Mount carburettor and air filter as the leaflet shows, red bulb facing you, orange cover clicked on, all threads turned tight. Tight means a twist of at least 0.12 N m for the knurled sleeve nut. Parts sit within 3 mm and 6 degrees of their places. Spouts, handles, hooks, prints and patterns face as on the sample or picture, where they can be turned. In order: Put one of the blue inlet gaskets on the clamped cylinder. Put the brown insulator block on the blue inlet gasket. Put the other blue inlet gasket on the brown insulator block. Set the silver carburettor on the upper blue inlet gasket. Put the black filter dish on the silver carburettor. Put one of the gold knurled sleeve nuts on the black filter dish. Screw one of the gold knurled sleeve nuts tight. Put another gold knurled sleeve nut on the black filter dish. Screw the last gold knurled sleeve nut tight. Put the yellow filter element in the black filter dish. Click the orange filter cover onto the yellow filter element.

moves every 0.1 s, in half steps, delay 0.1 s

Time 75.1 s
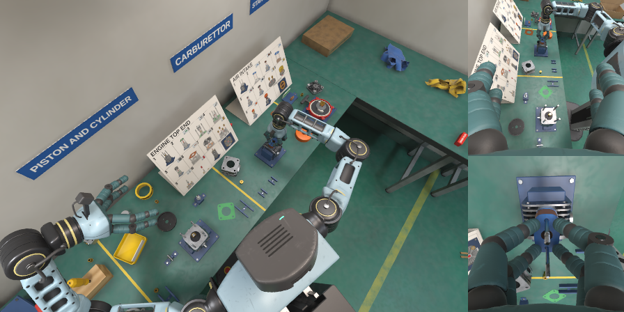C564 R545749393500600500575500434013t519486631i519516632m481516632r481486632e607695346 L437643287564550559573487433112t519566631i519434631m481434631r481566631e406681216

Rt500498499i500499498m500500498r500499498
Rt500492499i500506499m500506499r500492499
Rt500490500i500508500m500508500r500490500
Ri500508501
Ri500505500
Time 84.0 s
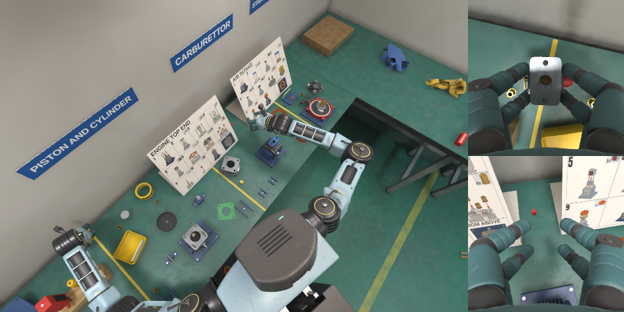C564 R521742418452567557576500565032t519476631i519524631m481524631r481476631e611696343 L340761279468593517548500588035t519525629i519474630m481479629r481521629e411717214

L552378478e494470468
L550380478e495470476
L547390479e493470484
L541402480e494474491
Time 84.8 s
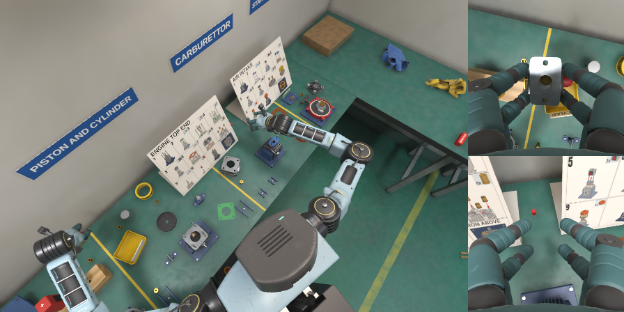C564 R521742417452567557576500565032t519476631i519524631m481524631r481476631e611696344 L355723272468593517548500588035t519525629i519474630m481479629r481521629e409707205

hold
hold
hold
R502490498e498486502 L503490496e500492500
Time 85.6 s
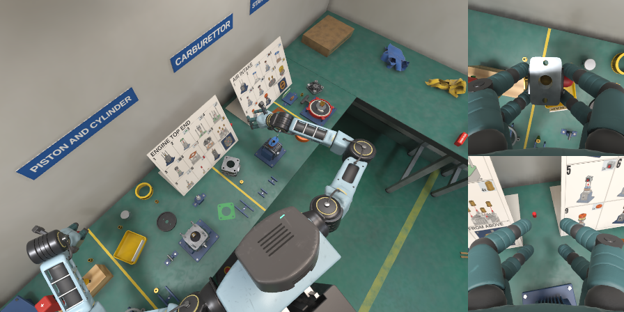C564 R521737418452567557576500565032t519476631i519524631m481524631r481476631e611692344 L356716271469593517548500588035t519525630i519474630m481479629r481521629e409703205

R502450498e498456502 L502450498e499456504
R500456498e498458502 L502456498e500458502
R500458498e498460502 L500458498e500460502
R500460498e498460502 L500458498e502462502
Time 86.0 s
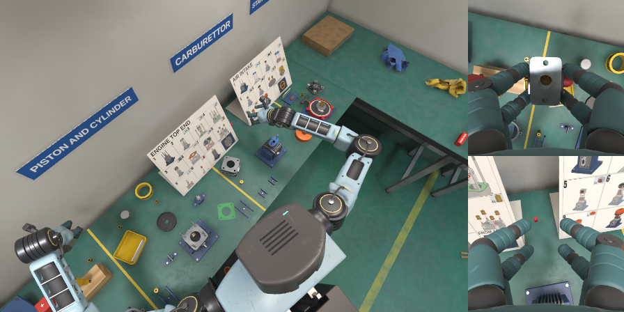C564 R521728418452567557576500565032t519476631i519524631m481524631r481476631e611684344 L356707271469593517548500588035t519525630i519474630m481479629r481521629e408695205

R502460498e498458502 L502458498e502458500
R502468498e498458502 L502466498e503460496
hold
hold
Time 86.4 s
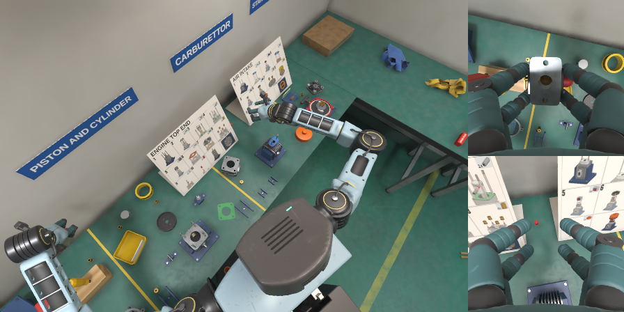C564 R521722418452567557576500565032t519476631i519524631m481524631r481476631e611676344 L356701271469593517548500588035t519525630i519474630m481479629r481521629e409687205

hold
hold
B500496499
B502486497
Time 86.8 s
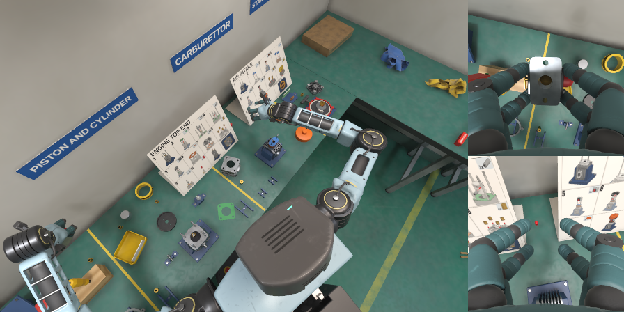C564 R521722418452567557576500565032t519476631i519524631m481524631r481476631e610675344 L356701272469593517548500588035t519525630i519474630m481479629r481521629e409686205

B503474493
R511502506 B504462490
L514492509500500502500 B505452488
Li500529487m500519493 B506446487
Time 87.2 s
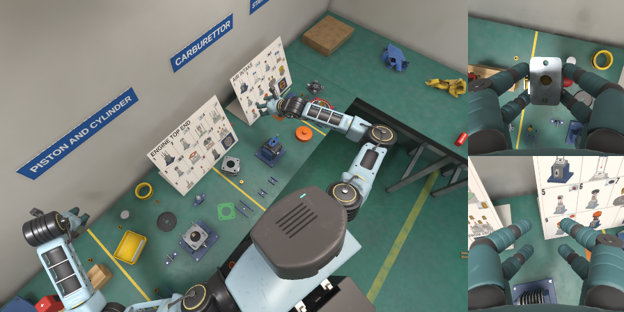C564 R534721426453567558578500563032t519476631i519524631m481524631r481476631e620675349 L366701284469593518550500587035t519525630i519474630m481479629r481521629e416686214

B506442486
R499496496500498500500 B506441485
B506443485
B505449487
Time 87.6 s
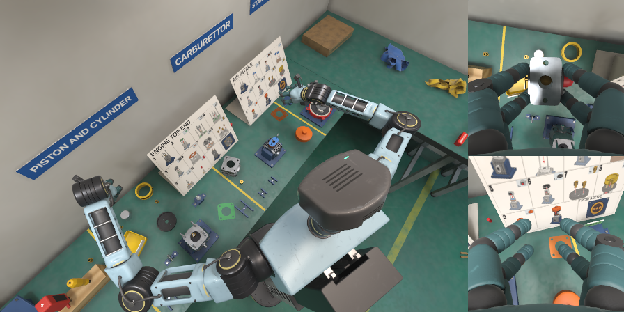C564 R562721443455567560580500560032t519476631i519524631m481524631r481476631e644675362 L388701309470593519554500584035t519525630i519474630m481478629r481521629e434686235

B504456489
B504465491
B503476494
B501488497
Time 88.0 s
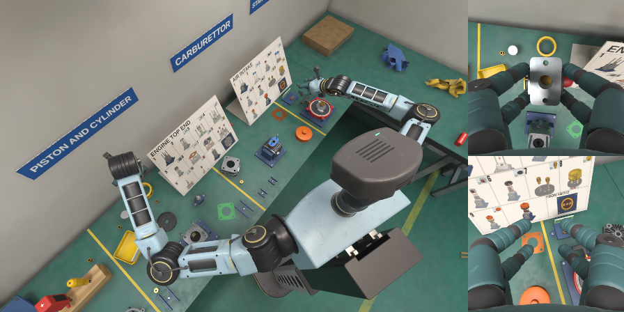C564 R583722454457567561582501558032t519476631i519524631m481524631r481476631e663675371 L405700326470593520556500583035t519525630i519474630m481478629r481521629e449686252

hold
hold
hold
hold
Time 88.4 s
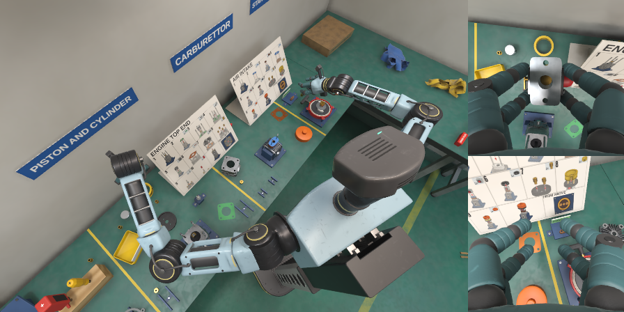C564 R584721455457567561582500557032t519476631i519524631m481524631r481476631e666675372 L405701326470593520556500583035t519525630i519474630m481478629r481521629e451686254

hold
L529500510500508500500
L552504517500518500500
L578508528500528500500e502502490
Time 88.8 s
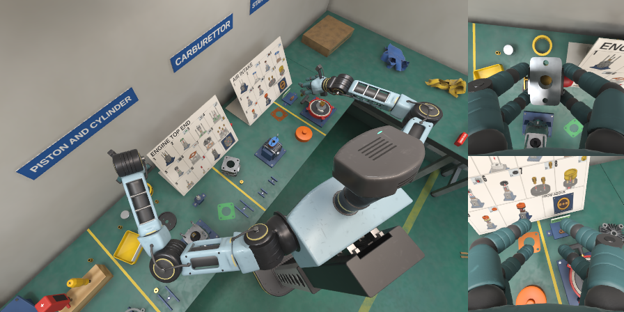C564 R584721455457567561582500557032t519476631i519524631m481524631r481476631e666675372 L408701327471593521559500581035t519525630i519474630m481478629r481521629e451686254

L597510536500536500500e500496490
L609512543500540500500e500500500
L617512547500544498500e502514511
L619512547500544498500
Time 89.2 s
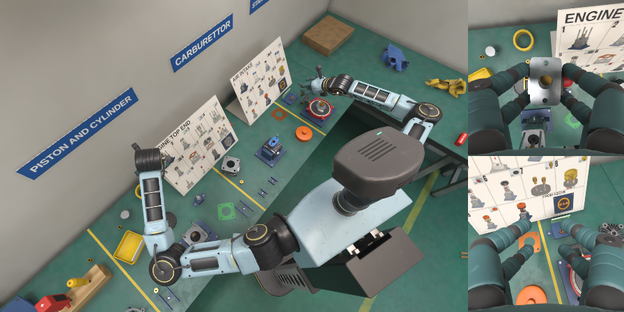C564 R584721455457567561582500557032t519476631i519524631m481524631r481476631e666675372 L422703333474593526572501569035t519525630i519474630m481478629r481521629e451686252

L619514547500544498500
L619514547500544498500
L619512547500544498500e502514541
L619512547500544498500e502512547
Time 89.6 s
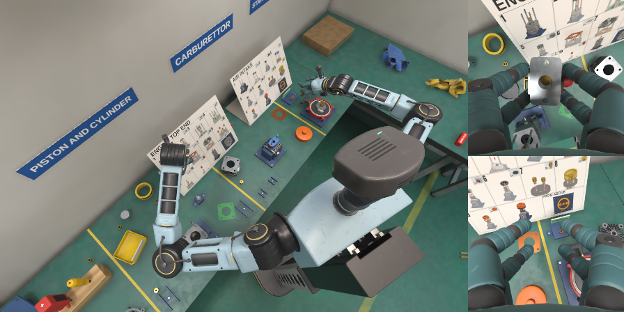C564 R584721455457567561582500557032t519476631i519524631m481524631r481476631e666675372 L445706343483593532589501545035t519525630i519474630m481478629r481521629e452690257

L619512547500544498500
L619514547500546500500
L619514547500546500500
L619512547500544500500e510508570
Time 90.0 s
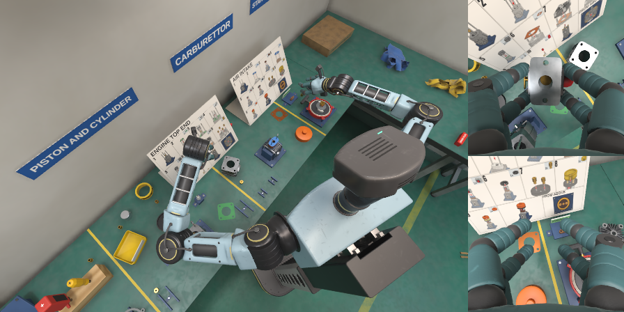C564 R584721455457567561582500557032t519476631i519524631m481524631r481476631e666675372 L463708350491594534597501523035t519525630i519474630m481478629r481521629e453693266

L619512547500544500500e512504570
L617512547500544500500e519508575
L617512547502544500500
L617512547502544500500
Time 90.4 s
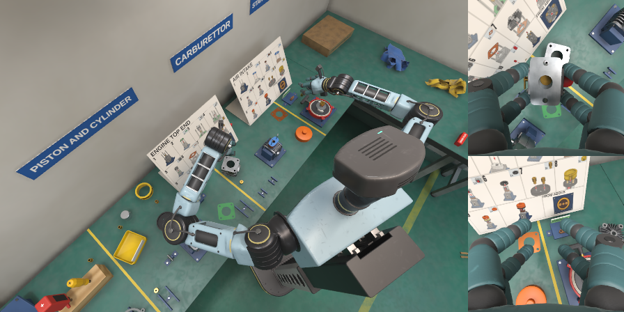C564 R584721455457567561582500557032t519476631i519524631m481524631r481476631e666675372 L484711359499594535600502497035t519525630i519474630m481478629r481521629e455694278

L616514549502544500500
L616514549500544500500
L617512547500544500500
L617512547502544500500
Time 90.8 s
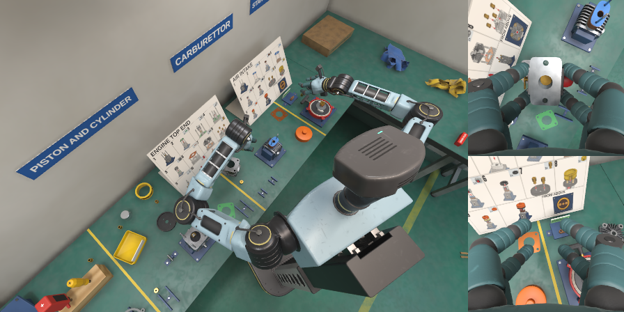C564 R584721455457567561582500557032t519476631i519524631m481524631r481476631e666675372 L507714369509594533595503468035t519525630i519474630m481478629r481521629e462696293

L613512544502542500500e558504573
L602510540502540500500
L589510535502534500500
L572506527502528500500m501519494r501480493
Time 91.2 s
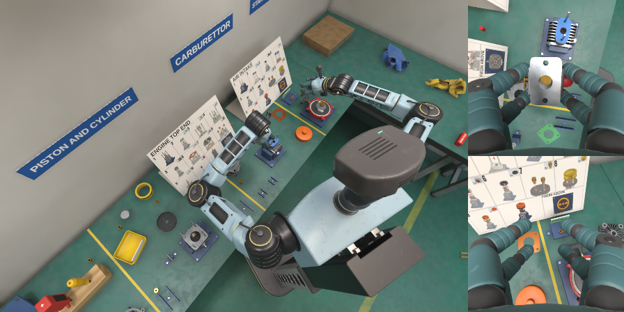C564 R584721455457567561582500557032t519476631i519524631m481524631r481476631e666675372 L527716377516594530584503445035t519525630i519474630m481478629r481521629e471697306

L553504521502520500500
L531502510
L514500503
L504498499500502498500
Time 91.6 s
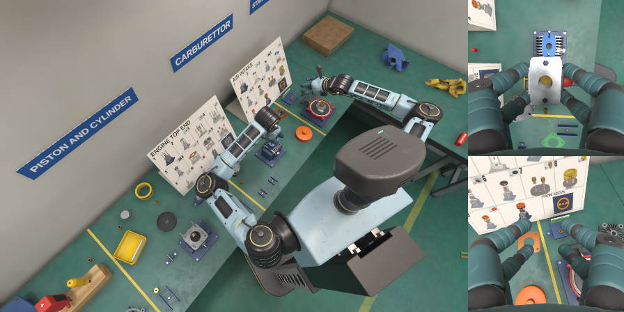C564 R584721455457567561582500557032t519476631i519524631m481524631r481476631e666675372 L535717381519594529577504436035t519525630i519474630m481479630r481522629e477696312

hold
hold
L509514508502500500500
L518530520
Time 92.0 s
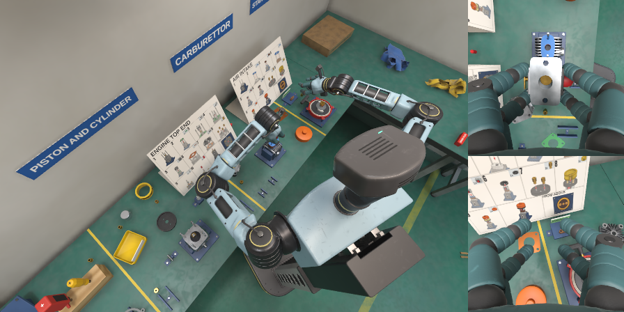C564 R584721455457567561582500557032t519476631i519524631m481524631r481476631e666675372 L536717381520594528576503436035t519525630i519474630m481479630r481522629e478696313

L527544528
L530548533
L530550533
L528548530502500502500
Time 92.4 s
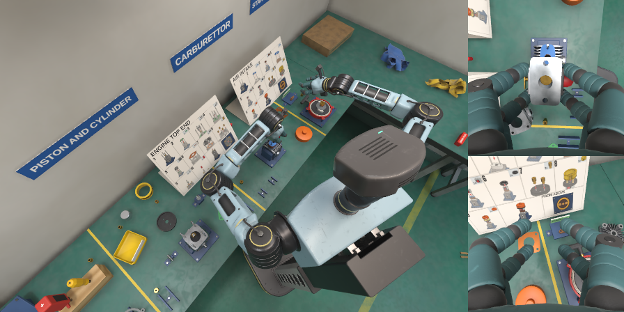C564 R584721455457567561582500557032t519476631i519524631m481524631r481476631e666675372 L540724386519594529576504436035t519525630i519474630m481479630r481522629e482697315

L522542523
L514534513e523514507
L505520505
hold
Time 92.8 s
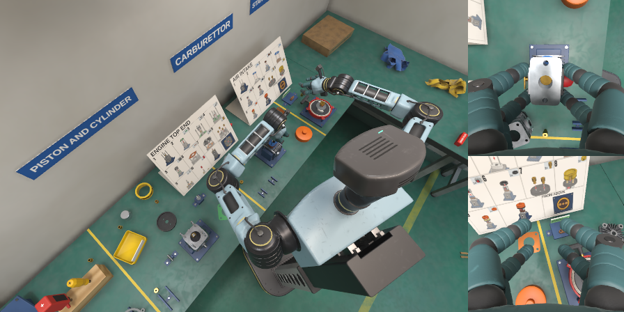C564 R584721455457567561582500557032t519476631i519524631m481524631r481476631e666675372 L544732391518594529576505435035t519525630i519474630m481479630r481522629e487699317

L501502496
hold
hold
L498498498t500483495i501530487
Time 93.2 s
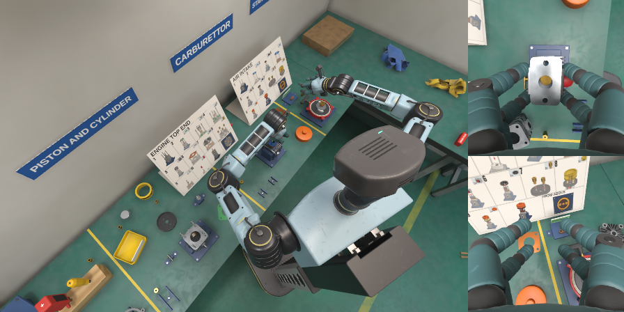C564 R584721455457567561582500557032t519476631i519524631m481524631r481476631e666675372 L545734391518594529576505436035t519525630i519474630m481479630r481522629e487700317

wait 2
L498500498498498500500
L498504498
L500504498
L501506496
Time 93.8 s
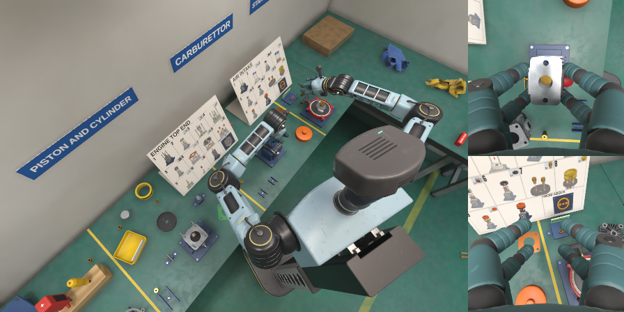C564 R584721455457567561582500557032t519476631i519524631m481524631r481476631e666675372 L544734391518594528577504436035t519525630i519474630m481479630r481522629e488700317

L499504496
L499506496
L498508498
L498512498
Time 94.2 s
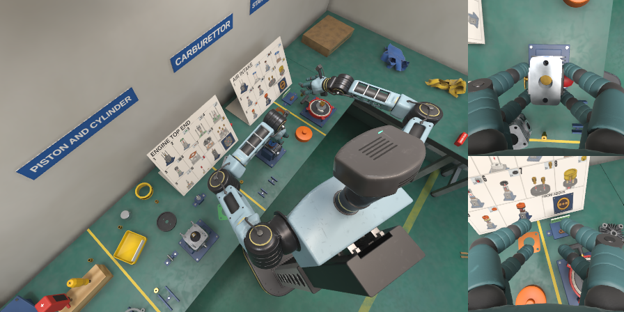C564 R584721455457567561582500557032t519476631i519524631m481524631r481476631e666675372 L545735391518594528577504436035t519525630i519474630m481479630r481522629e488700317

L498512498
L499512496
L499512496
L499512496
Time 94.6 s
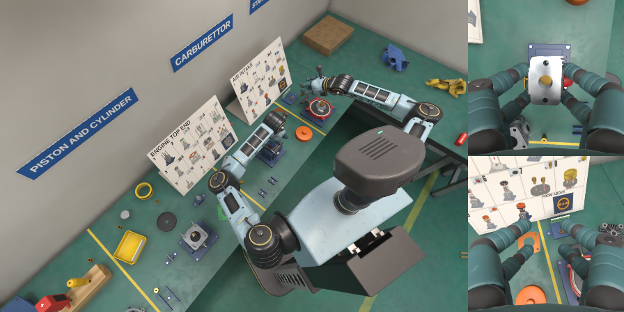C564 R584721455457567561582500557032t519476631i519524631m481524631r481476631e666675372 L545738391518594528577504436035t519525630i519474630m481479630r481522629e488701316

L498512498
L498512498
L501512496
L501512496
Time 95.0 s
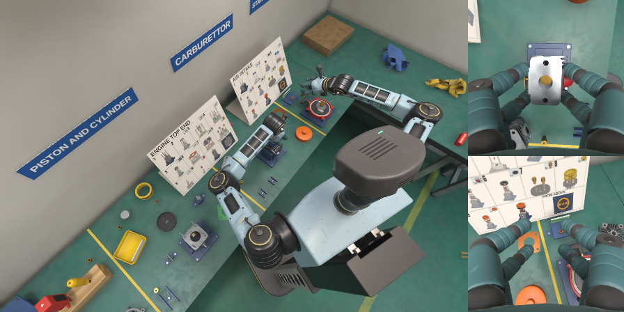C564 R584721455457567561582500557032t519476631i519524631m481524631r481476631e666675372 L544740391518594528577504436035t519525630i519474630m481479630r481522629e488702316

L499512496
L498512498
L498512498
L499512496
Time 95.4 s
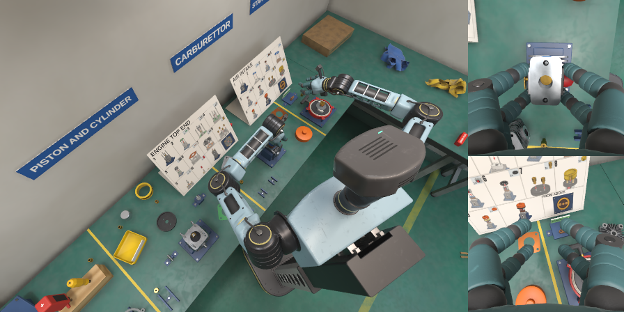C564 R584721455457567561582500557032t519476631i519524631m481524631r481476631e666675372 L545743391518594528577504436035t519525630i519474630m481479630r481522629e488703315

L499512496
L498512498
L498512498
L500512498
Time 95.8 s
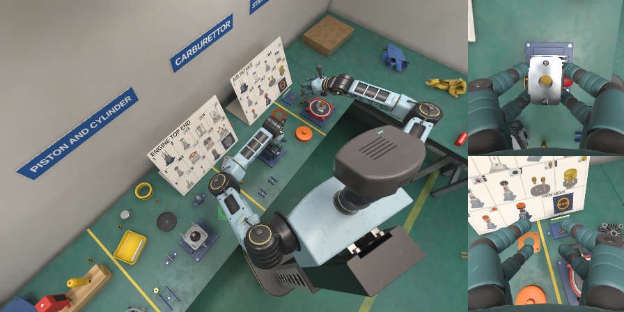C564 R584721455457567561582500557032t519476631i519524631m481524631r481476631e666675372 L544745391518594528577504436035t519525630i519474630m481479630r481522629e488703315

L499512496
L499510496
L499508496i501529486m501519493r501480493
L498498498500500500500
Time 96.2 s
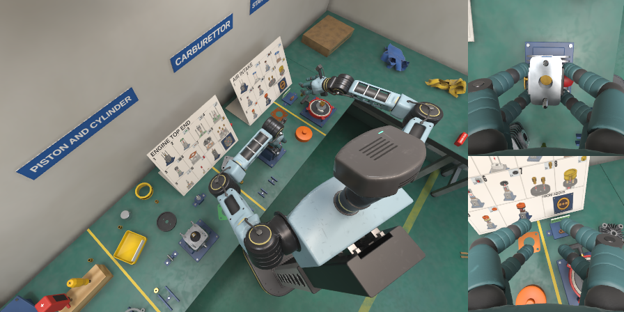C564 R584721455457567561582500557032t519476631i519524631m481524631r481476631e666675372 L545747391518594529577505436035t519525630i519475630m481479630r481522629e488704315

hold
hold
Li501529487m501519493r501479493
Li501529487m501518493r501479493
Li501529487m501518493r501479492
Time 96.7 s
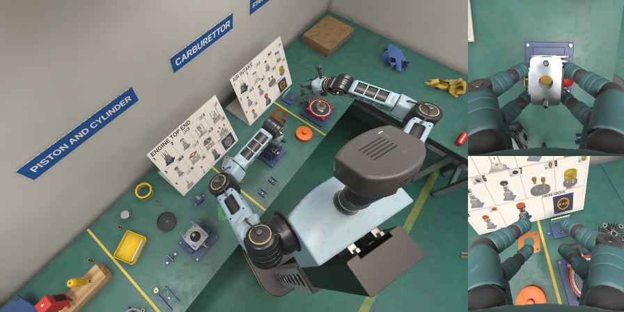C564 R584721455457567561582500557032t519476631i519524631m481524631r481476631e666675372 L544747391518594529577505436035t519526630i519475630m481479630r481522630e488704315

L499500496t499487496i501523491m501514495r501484494
Lt500496499i500508498m500505499r500495499
Lt500501500i500499500m500499500r500501500
Lt500503500i500497500m500497500r500503500
Lt500505500i500495500m500495500r500505500
Lt500511501i500489501m500486501r500514501
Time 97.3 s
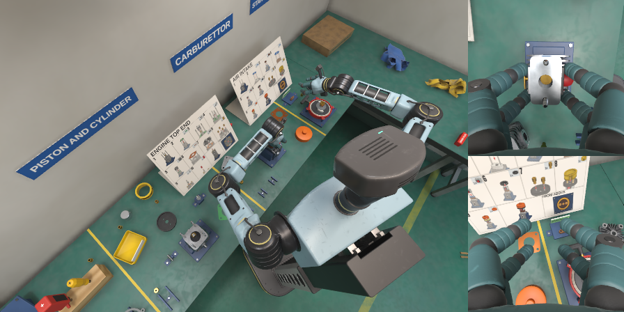C564 R584721455457567561582500557032t519476631i519524631m481524631r481476631e666675372 L544747391518594529577505436039t519528630i519472630m481477630r481524630e488704315

Lt499512501i500488501m500486501r500514501
Lt499506501i500493501m500490501r500509501
Lt500500501i500499500m500496500r500503500
Lt500498500
